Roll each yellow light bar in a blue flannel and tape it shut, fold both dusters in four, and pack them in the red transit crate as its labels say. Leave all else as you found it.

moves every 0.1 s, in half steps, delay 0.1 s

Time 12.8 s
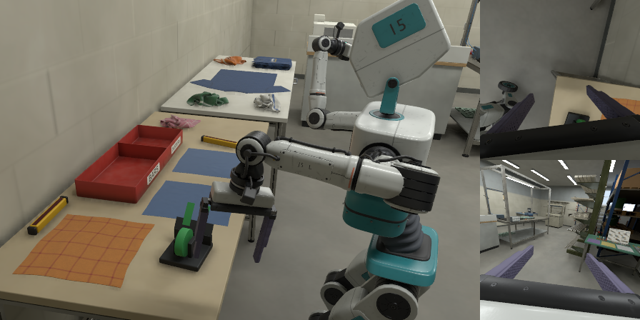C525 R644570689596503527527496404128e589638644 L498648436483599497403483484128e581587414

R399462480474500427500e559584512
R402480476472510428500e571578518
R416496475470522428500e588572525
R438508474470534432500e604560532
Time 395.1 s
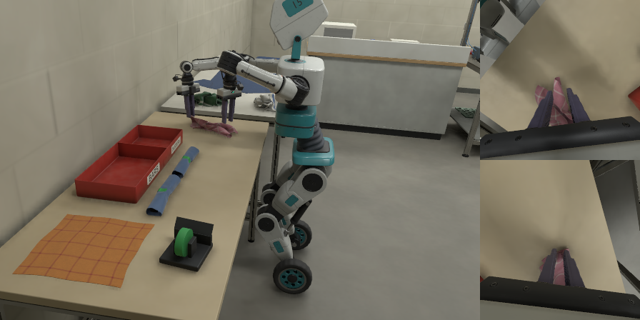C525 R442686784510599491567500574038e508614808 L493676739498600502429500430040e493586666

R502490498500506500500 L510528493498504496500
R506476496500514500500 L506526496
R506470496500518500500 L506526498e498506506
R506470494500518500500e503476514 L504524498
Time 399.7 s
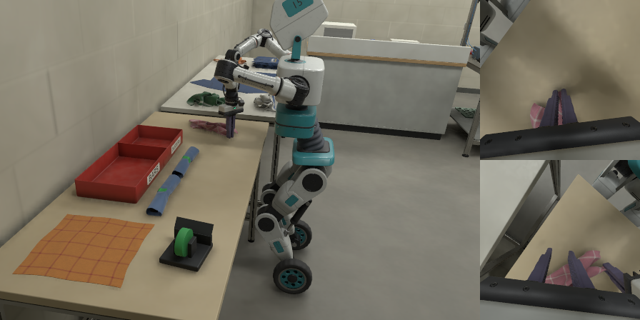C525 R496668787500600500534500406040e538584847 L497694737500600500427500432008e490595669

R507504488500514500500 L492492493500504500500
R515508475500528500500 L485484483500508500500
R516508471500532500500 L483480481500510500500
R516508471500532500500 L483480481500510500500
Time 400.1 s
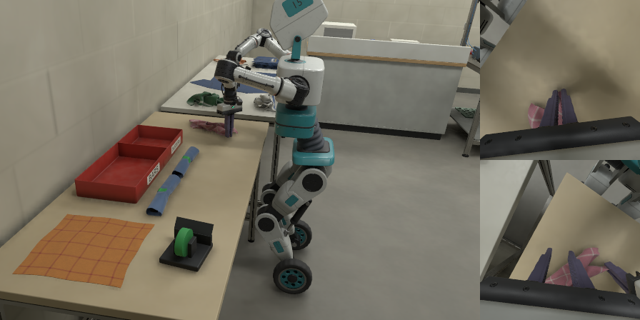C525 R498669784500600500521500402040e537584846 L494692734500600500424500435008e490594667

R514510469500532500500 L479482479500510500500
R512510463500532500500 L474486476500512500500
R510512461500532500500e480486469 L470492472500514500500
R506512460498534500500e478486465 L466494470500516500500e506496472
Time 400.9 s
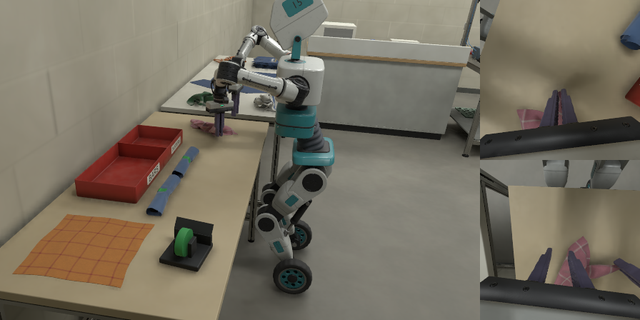C525 R502674766500600501467501405040e527579830 L481687722500600500411500454008e493593652

R503512458498534500500 L466496468500516500500
R503512458500534500500 L464496470500516502500
R505512458500534500500 L464494468498516500500
R506512462498532500500 L468494470498514500500
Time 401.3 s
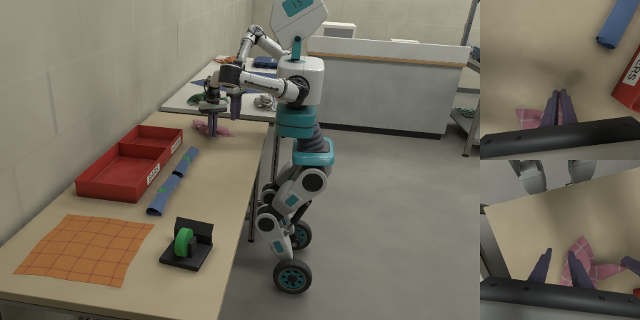C525 R503677756500600501444501417040e522577821 L473686714500600500406500466008e494595647

R503506476498520500500 L481498483500508502500
hold
L500500500
hold
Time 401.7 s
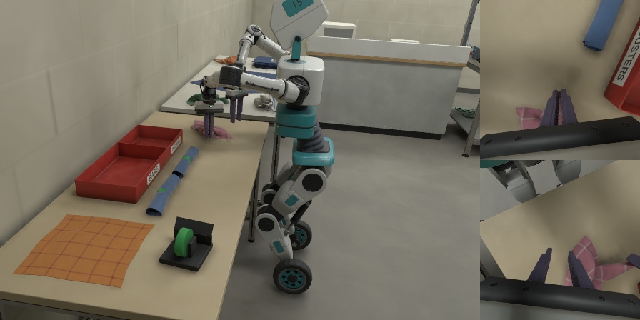C525 R503678753500600500437500423040e521577818 L470686712499600500405499469008e495595645

R500502498 L496500500500502498500
R497506484500502500500 L480500507500514498500
R496510470 L465500512500524500500
R496512464500504500500 L459500515500528500500
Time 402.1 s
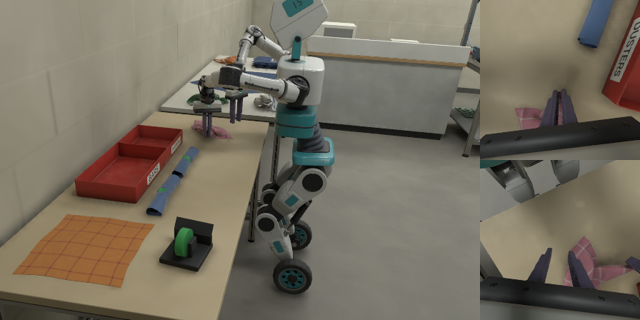C525 R503679750500600500436500423040e519578815 L466686714500600500402500479008e494597647

R494510464500504500500 L457500513500530502500
R494510464500504500500e488502463 L457500515500530502500e491506525
R494512464500504500500 L459500513500528502500e491504525
R488518469 L476500507500518500500
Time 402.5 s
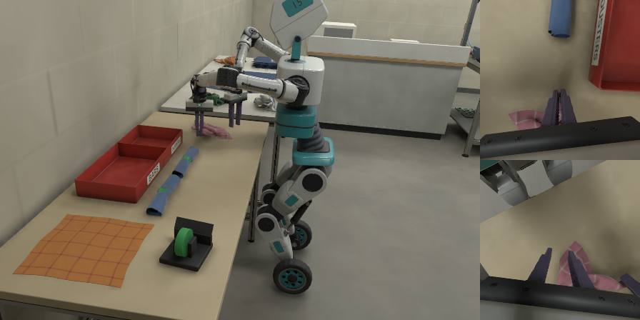C525 R501682742500600501433501425040e516579806 L457685717500600500400500501006e491598653

R480522471 L492500502
R476524473
R478524475
R487514485
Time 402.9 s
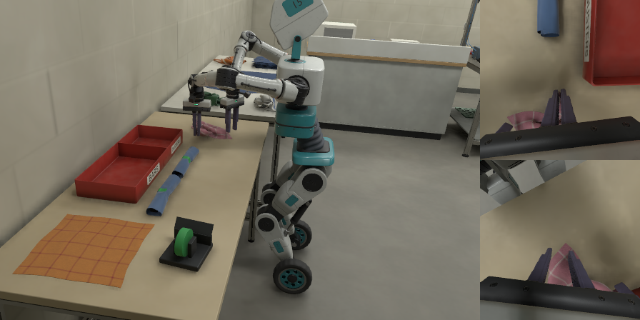C525 R497687736501600501433501426040e513584800 L456685717500600500400500504006e491599653

R496504494
hold
hold
R498510500
R498522498
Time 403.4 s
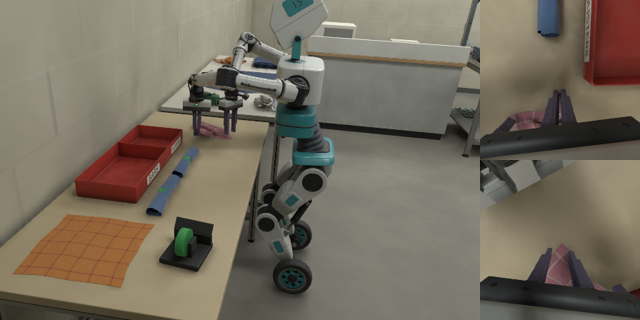C525 R496687735500600500433500426040e512585799 L456685717500600500400500504006e491599653

R498526498
R498522498
R498518498
R500514500
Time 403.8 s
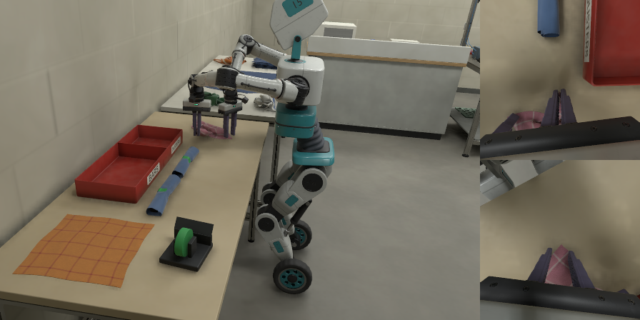C525 R496693735500600500433500426040e511588798 L456685717500600500400500504006e491599653

R502508500
hold
hold
R500502500500500500494
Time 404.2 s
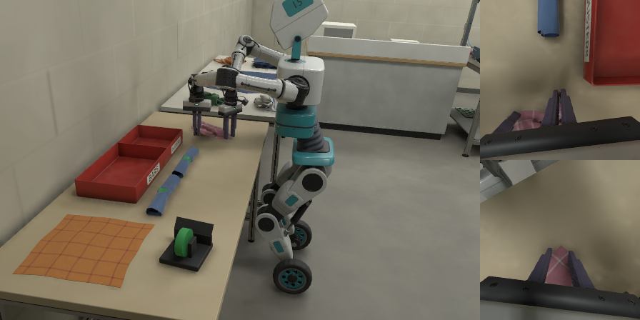C525 R496694735500600500433500426040e511588798 L456685717500600500400500504006e491599653

hold
hold
hold
R502504500500500500495
hold
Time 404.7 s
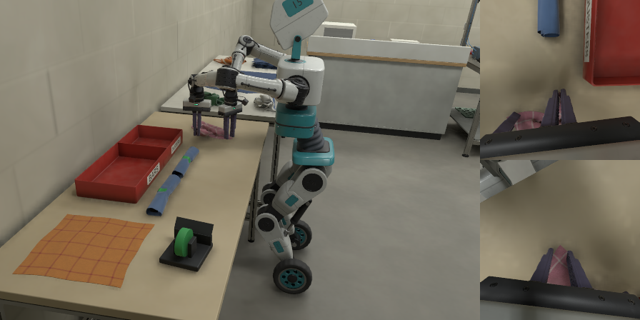C525 R496694735500600500433500426029e511588798 L456685717500600500400500504006e491599653

hold
R500502502500500498495
hold
R500504500
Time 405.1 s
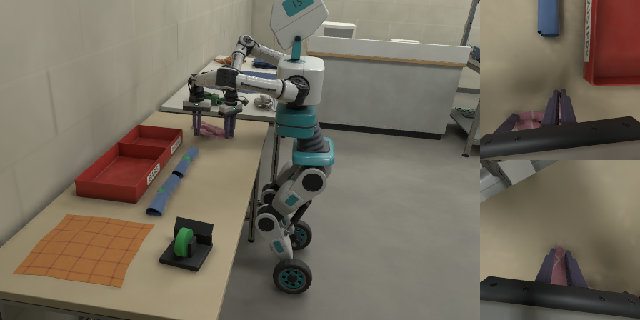C525 R496694735500600500433500426024e511589798 L456685717500600500400500504006e491599653

hold
R502504500500500500495
hold
hold
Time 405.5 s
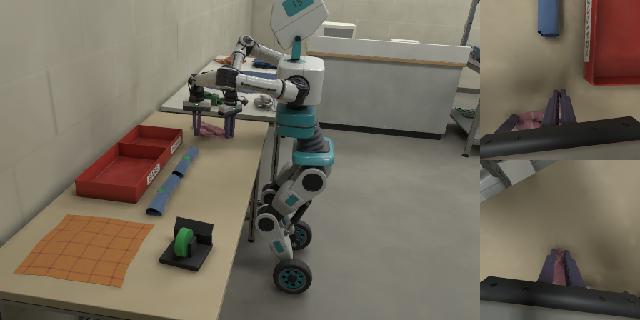C525 R496694734500600500433500426019e511588798 L456685717500600500400500504006e491599653

hold
R500504502500500500495
hold
hold
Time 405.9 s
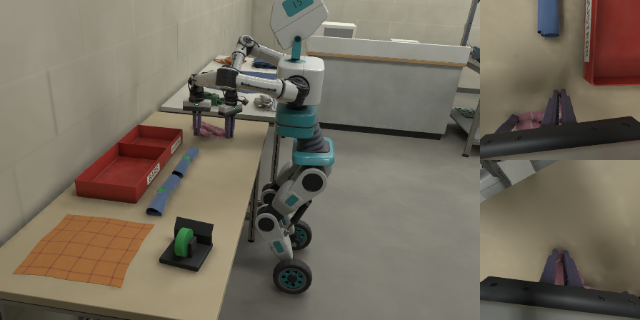C525 R496694735499600500433499426014e511588798 L456685717500600500400500504006e491599653

hold
R502504502500500498495
hold
R500504500
hold
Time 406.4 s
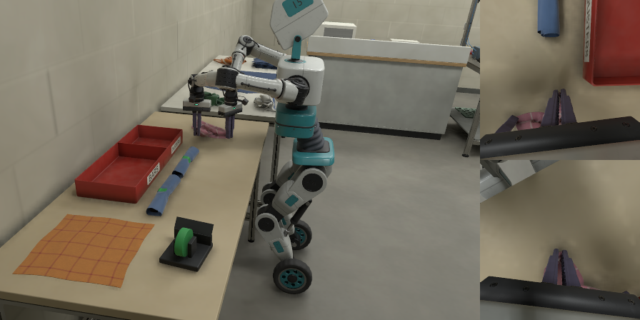C525 R496694735500600500433500426009e511589798 L456685717500600500400500504006e491599653

R500504500502500500497
hold
R502504502500500500505
hold
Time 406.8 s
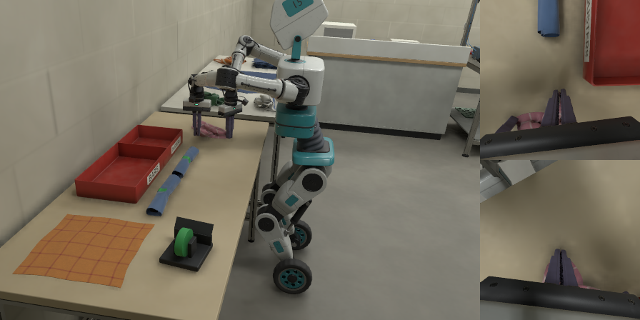C525 R496694735500600500433500426003e511588798 L456685717500600500400500504006e491599653

R500504502500500498495
hold
R500504500
hold
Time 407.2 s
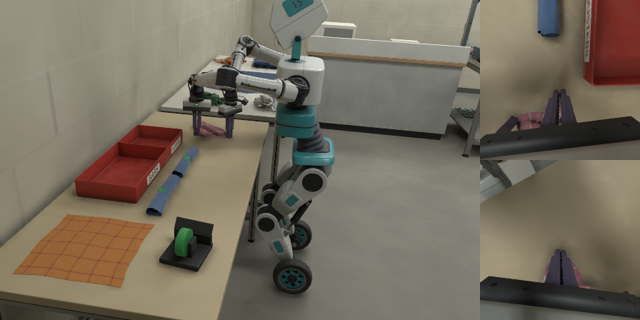C525 R496694735500600500433500426002e511589798 L456685717500600500400500504006e491599653

hold
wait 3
R509484509500492500500e509482509 L506484502500498500500
R517464519500484500500 L512468503500496500500
R519454523500482500500 L514462503500494500500
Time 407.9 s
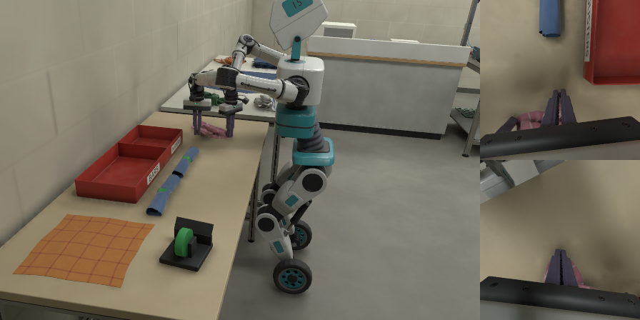C525 R497690737500600500437500422002e513585800 L457682717500600500400500502006e492597653

R519454523500482500500 L514462503500494500500
R519454521500484500500 L514464501500494500500
R519454523502484498500 L514462501500494500500e508476496
R519452523500482498500 L518460503500494498500e510470497
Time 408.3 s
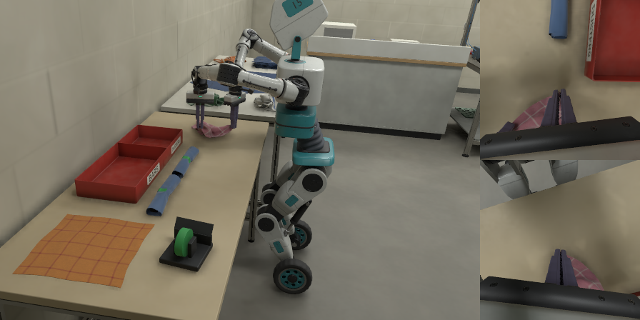C525 R502680742500600500448500415002e516580808 L461674718500600500400500497006e493593651

R519448523500482498500 L520458501498492498500e508474500
R522446525500482498500 L522454501498492498500e508478500
R520442525498482498500 L524452501498492496500e510476497
R522438527498482496500 L528448500498492496500e512474499
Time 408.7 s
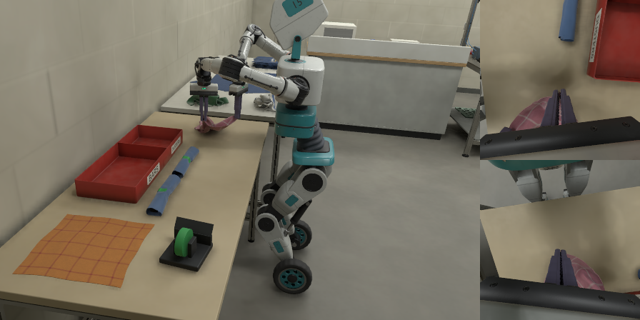C525 R506667747501600498460499408002e522575817 L465663718501600499400501491006e496587651

R522436529498480496500 L530446500496492496500e512472501
R522436529498480496500 L530444500496490496500e512472501
R524436529498482496500 L530444500496490496500e512472501
R524436529496482496500 L530446498496492496500e514472503
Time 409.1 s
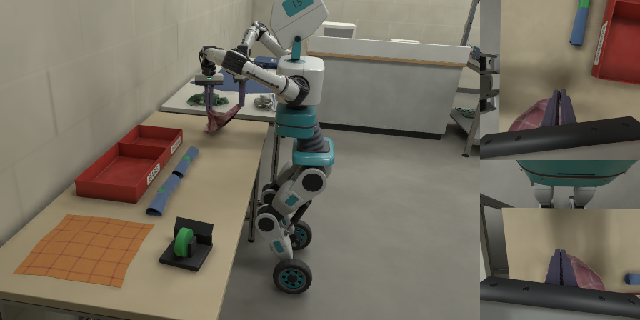C525 R511653753503600496474497404002e529572827 L472651718503600496401503484006e498580651

R524436527496482496500 L532444498496492496500
R525436520498484496500 L532442498496492494500
R527436514498488496500 L530440494496494494500
R531436510496492494500e529484514 L530438492496496496500
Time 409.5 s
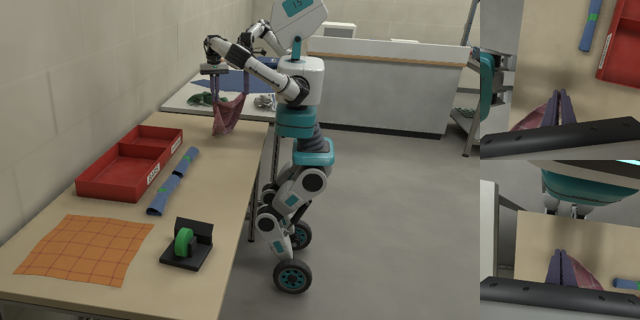C525 R516640758506600494485495401002e534571833 L478640717507600494402505479006e501576651

R534436506496496494500 L532438492496498496500
R536434500496498494500 L531436490496498494500e518470505
R538434496496498494500 L529436488496500492500e520470505
R538436496496500494500 L531436488496500494500
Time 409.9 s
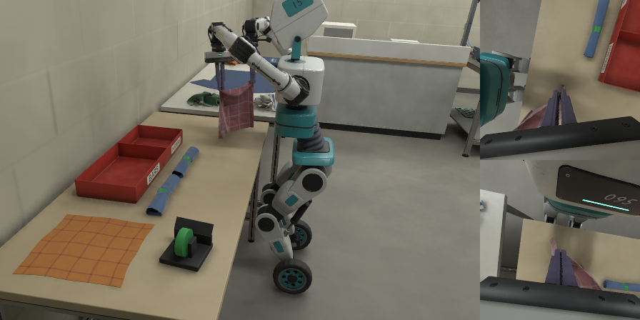C525 R525624758510599490487491401002e542566836 L486624715511599491403508477006e506568652

R536440496496500494500 L529440488496500494500
R522464499 L518464493496500496500
R506490500 L504490498
hold
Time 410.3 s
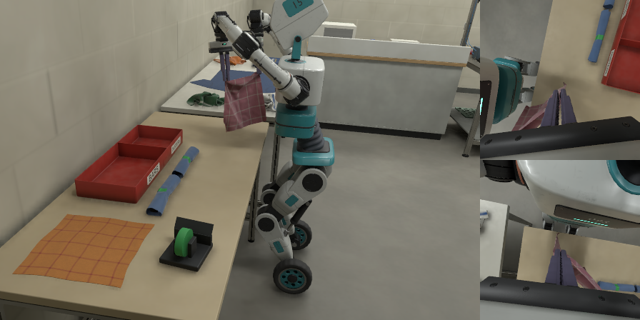C525 R530615758513599488487490401002e544564836 L490615713513598488403510477006e508566653

hold
hold
R500500500 L500500500
hold
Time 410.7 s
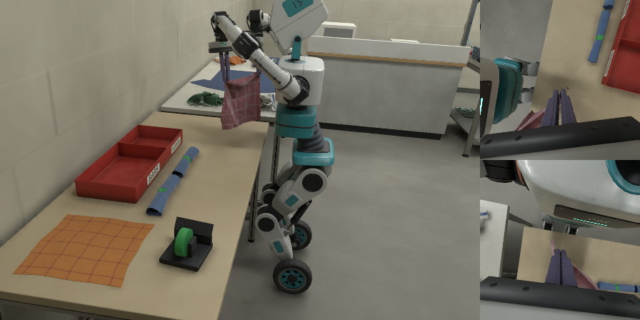C525 R530615758513598488487490401002e544564836 L490616713513598488403510477006e508566653

hold
hold
hold
hold
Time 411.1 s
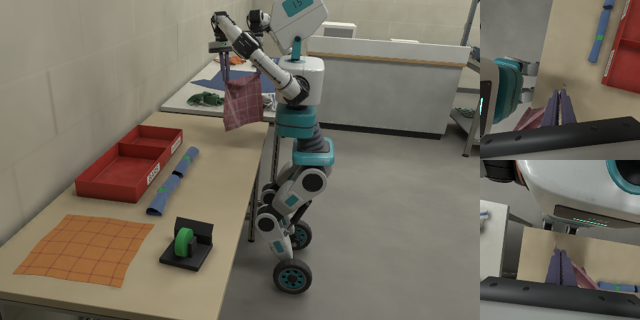C525 R530615758513598488487490401002e544564836 L490616713513598488403510477006e508566653

hold
hold
hold
hold
